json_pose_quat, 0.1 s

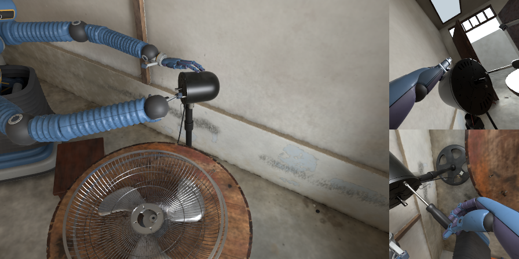R 880 -586 847, -2 99 -16, 0 -16 -99, 21, tips 13 26 144, 24 62 143, 6 62 143, -11 47 135. L 1055 -465 817, 32 -69 -65, -65 34 -68, 14, tips 62 -120 84, 29 -146 125, -11 -153 129, -19 -142 126. Camera 766 -1476 1616, 23 65 -73, 96 -29 5
{"right": {"position": [0.880, -0.586, 0.847], "rotation": [0.646, -0.763, -0.006, 0.010], "gripper": 0.021, "thumb": [0.013, 0.026, 0.144], "index": [0.024, 0.062, 0.143], "middle": [0.006, 0.062, 0.143], "ring": [-0.011, 0.047, 0.135]}, "left": {"position": [1.055, -0.465, 0.817], "rotation": [0.005, 0.396, -0.818, 0.417], "gripper": 0.014, "thumb": [0.062, -0.120, 0.084], "index": [0.029, -0.146, 0.125], "middle": [-0.011, -0.153, 0.129], "ring": [-0.019, -0.142, 0.126]}}

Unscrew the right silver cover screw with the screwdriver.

{"right": {"position": [0.882, -0.585, 0.847], "rotation": [0.526, -0.850, -0.012, 0.015], "gripper": 0.006, "thumb": [0.018, 0.054, 0.141], "index": [0.021, 0.042, 0.135], "middle": [0.005, 0.051, 0.138], "ring": [-0.010, 0.047, 0.136]}, "left": {"position": [1.050, -0.467, 0.801], "rotation": [0.022, 0.402, -0.827, 0.392], "gripper": 0.000, "thumb": [0.062, -0.121, 0.084], "index": [0.030, -0.129, 0.135], "middle": [-0.019, -0.139, 0.136], "ring": [-0.016, -0.131, 0.133]}}
